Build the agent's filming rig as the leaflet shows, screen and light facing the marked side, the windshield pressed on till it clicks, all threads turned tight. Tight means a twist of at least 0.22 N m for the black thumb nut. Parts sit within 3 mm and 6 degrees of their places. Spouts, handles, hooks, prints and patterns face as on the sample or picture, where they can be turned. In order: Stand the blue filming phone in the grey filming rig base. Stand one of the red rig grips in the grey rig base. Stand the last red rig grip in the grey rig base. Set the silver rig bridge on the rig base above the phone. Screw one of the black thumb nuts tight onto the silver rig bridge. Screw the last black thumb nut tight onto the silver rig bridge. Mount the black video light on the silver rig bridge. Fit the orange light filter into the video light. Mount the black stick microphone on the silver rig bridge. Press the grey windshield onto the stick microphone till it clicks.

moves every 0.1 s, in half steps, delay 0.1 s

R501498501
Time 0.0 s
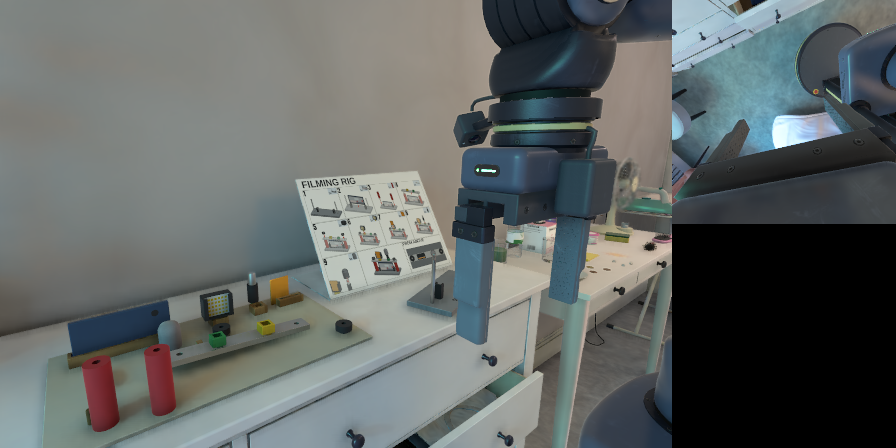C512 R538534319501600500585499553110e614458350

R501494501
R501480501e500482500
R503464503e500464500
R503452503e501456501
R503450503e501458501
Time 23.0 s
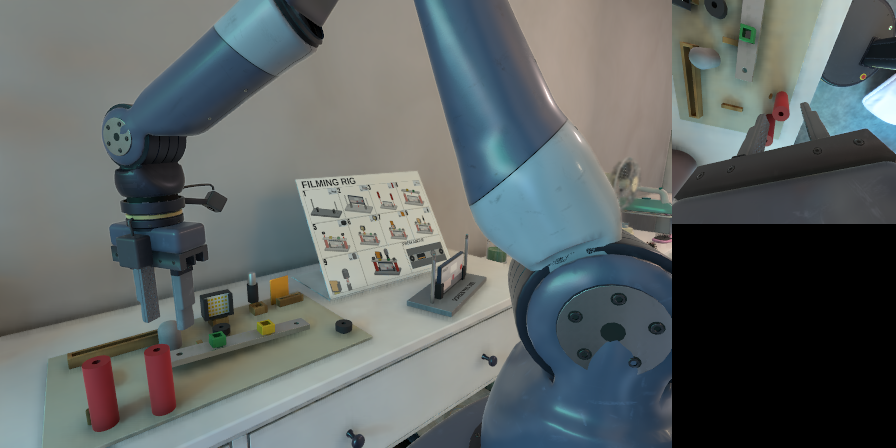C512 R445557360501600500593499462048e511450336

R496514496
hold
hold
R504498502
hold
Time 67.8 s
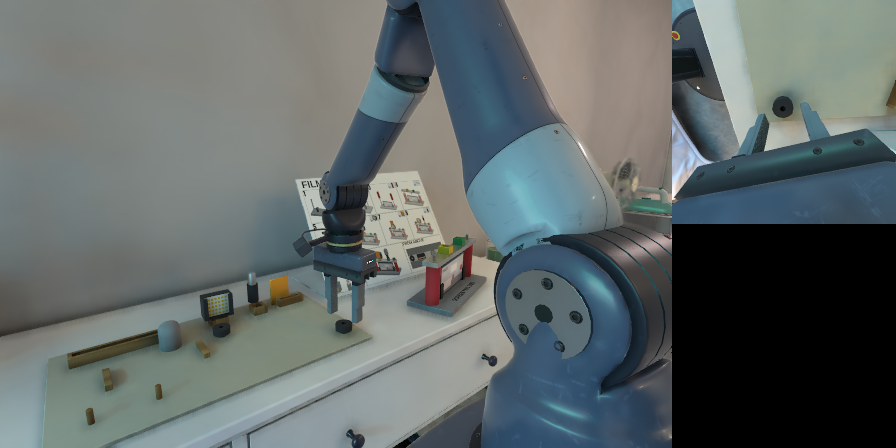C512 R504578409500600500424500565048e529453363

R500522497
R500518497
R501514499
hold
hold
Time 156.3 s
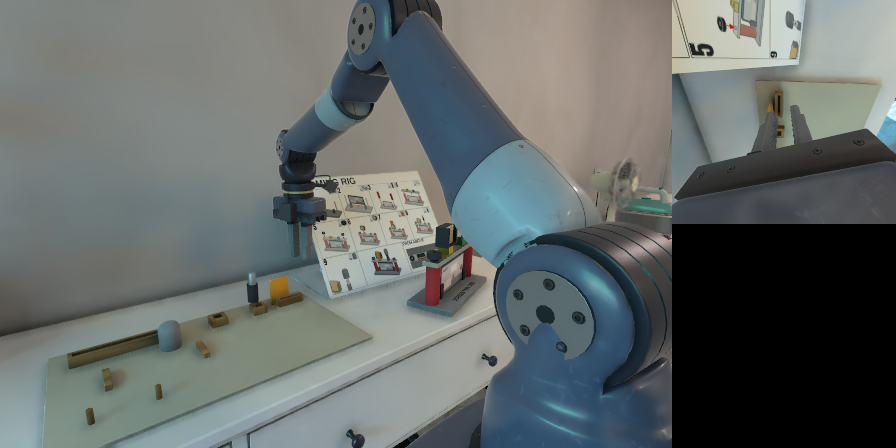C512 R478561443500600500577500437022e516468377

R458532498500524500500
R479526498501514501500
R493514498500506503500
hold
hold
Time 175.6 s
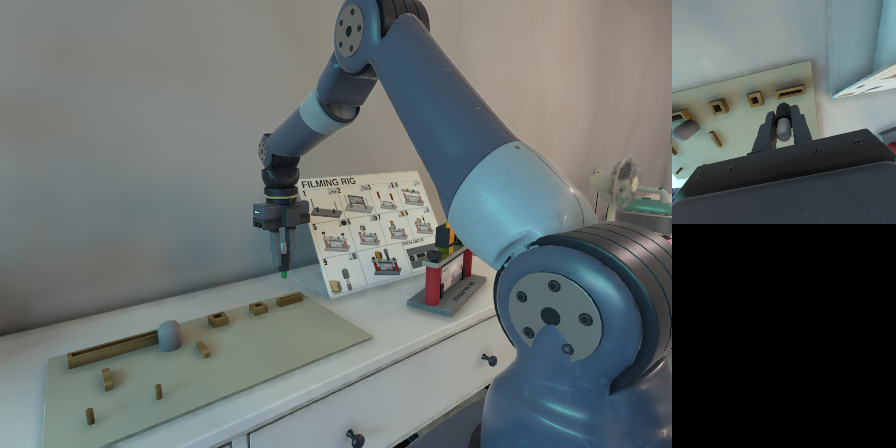C512 R475561440499600500576500565022e517466375

R608472526499494499500
R608472526500494497500
R605472525501492499500
R607472524500492500500
R608472526500494500500
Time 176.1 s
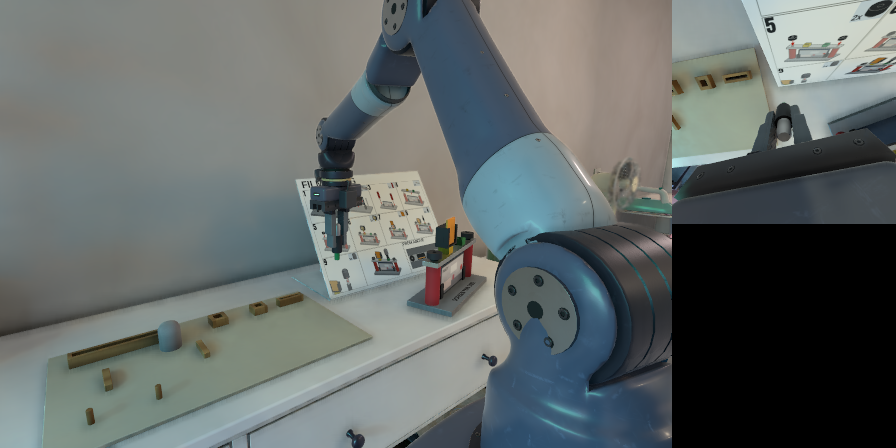C512 R504553447499600500572500570022e532460375

R608474526500494500500
R608472526500492500500
R605472525501492499500
R605474525501494499500
R605474525500494500500
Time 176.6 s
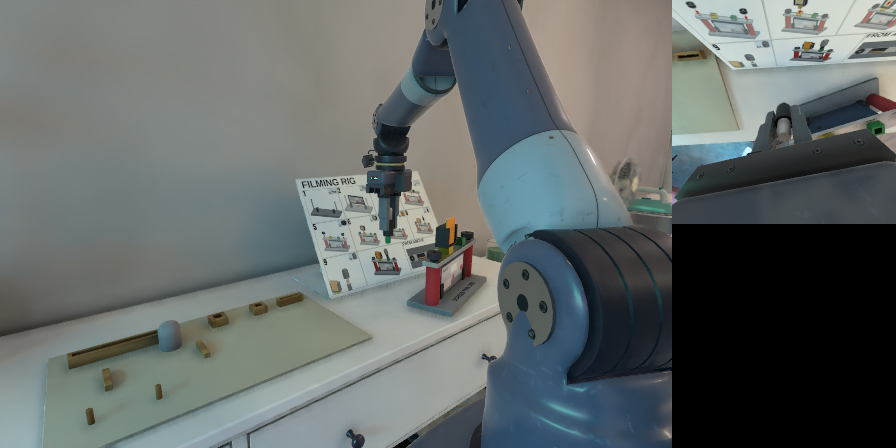C512 R533546455499600500567501574022e544458376

R607476524499494499500
R607480524500494500500
R607486524501494499500
R597496522501494499500
R583508519
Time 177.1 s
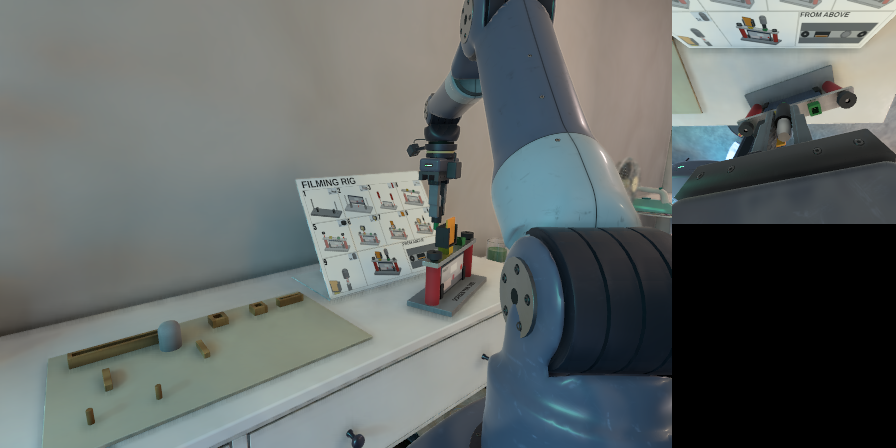C512 R562541462498600500562501578022e556461380

R553518513500498500500
R527522505
R508514500
hold
hold
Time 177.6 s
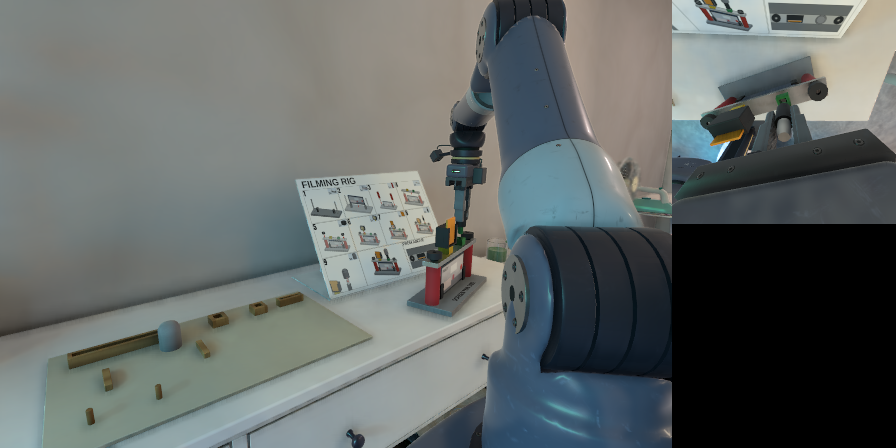C512 R574545465499600500561501580022e562466384

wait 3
R497498497
R496498496
R497498497
hold
hold
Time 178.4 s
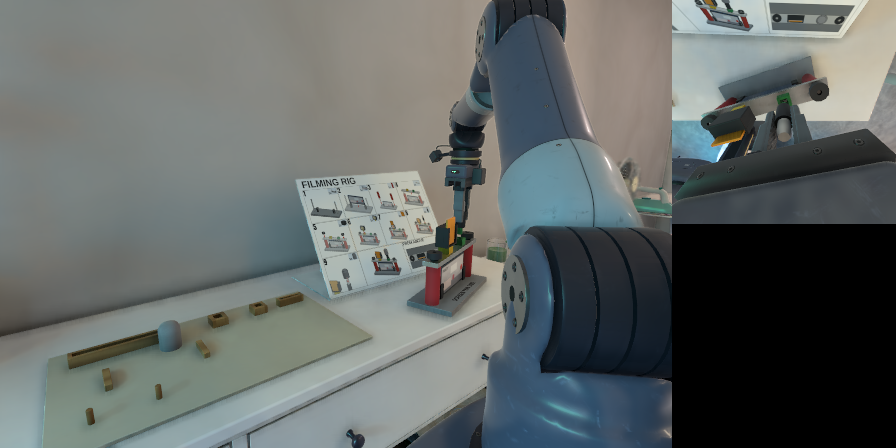C512 R574545465499600500561501579022e562465384

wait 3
R500500497
R499506499501498499500
R499508499
R499508499
R501510499
R501510499
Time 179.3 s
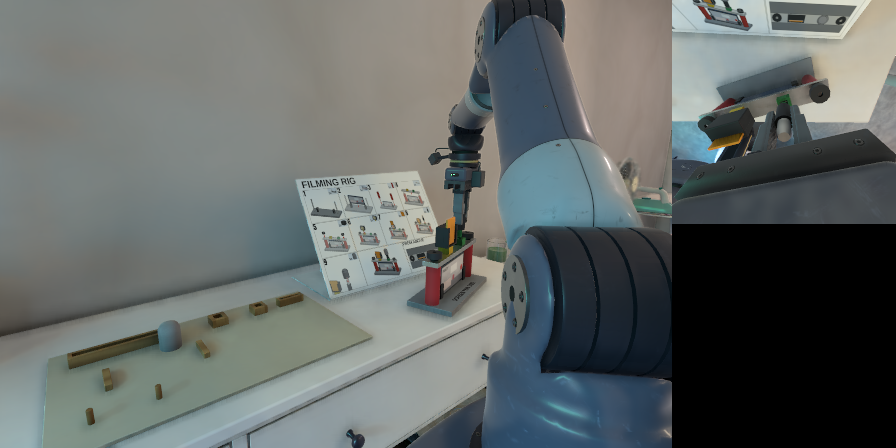C512 R574547465499600500560500580022e562466384

R500510497
R500510497
R500510497
R500512497
R500514497
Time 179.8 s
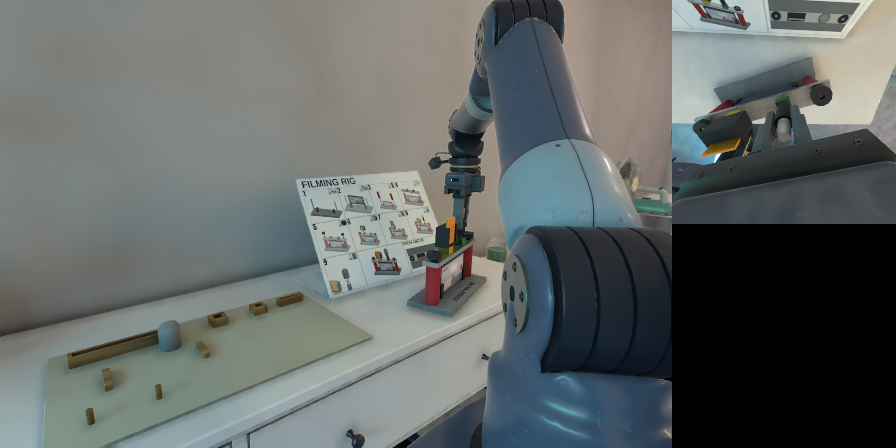C512 R574549465499600500560500580022e562466385

R500514497
R500512497
R500514497
R500518497
R500522497
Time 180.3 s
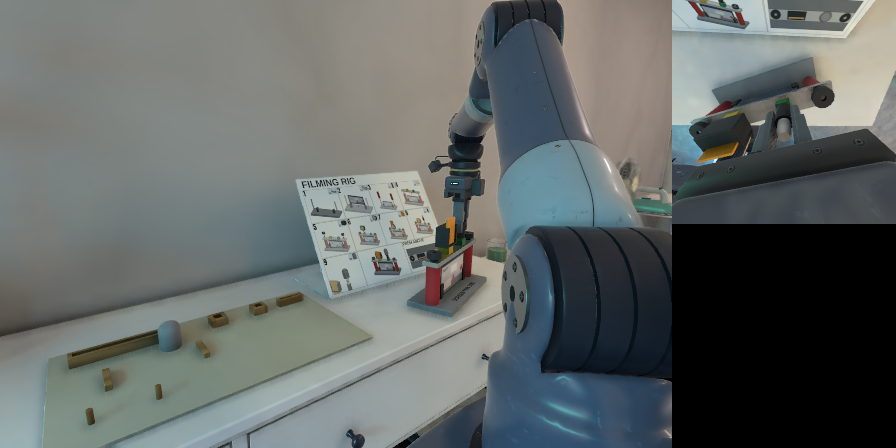C512 R574551465499600501560500580022e562466385

R500528497
R500532497
R500538497
R500542497
R500546497
R500502500
hold
R500502500500500500500
